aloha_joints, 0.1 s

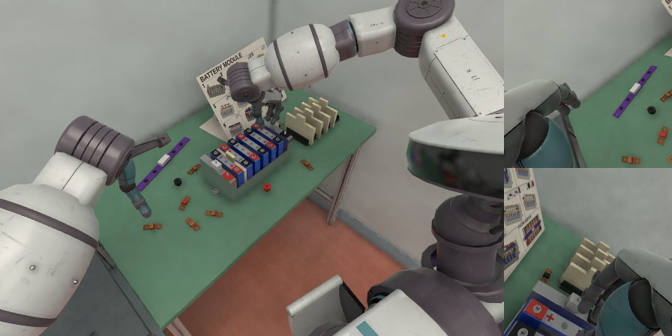R joints 138 19 -121 91 86 -97 142, 781 -101 188, 1 -2 -100, 24 -97 3, 21, tips 21 37 153, 33 79 154, 9 79 155. L joints 149 82 -105 129 73 -79 56, 600 381 329, 1 0 -100, -99 -15 -1, 119, tips 21 36 139, 30 -151 139, 6 -151 140. Torso joints 436. Base. Camera 101 331 850, 58 -32 -75, -50 -87 -2
[2.600, 1.433, -1.824, 2.251, 1.275, -1.378, 0.985, 1.00, 0.021, 0.036, 0.139, 0.030, -0.151, 0.139, 0.006, -0.151, 0.140, 2.414, 0.335, -2.107, 1.595, 1.506, -1.701, 2.480, 0.18, 0.021, 0.037, 0.153, 0.033, 0.079, 0.154, 0.009, 0.079, 0.155, 0.436, 0.000, 0.000, 0.000]

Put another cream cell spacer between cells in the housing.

[2.599, 1.432, -1.826, 2.251, 1.273, -1.378, 0.985, 1.00, 0.021, 0.036, 0.139, 0.030, -0.151, 0.139, 0.006, -0.151, 0.139, 2.427, 0.416, -2.143, 1.613, 1.466, -1.666, 2.425, 0.18, 0.021, 0.037, 0.153, 0.033, 0.080, 0.155, 0.009, 0.080, 0.155, 0.437, 0.000, 0.000, 0.000]
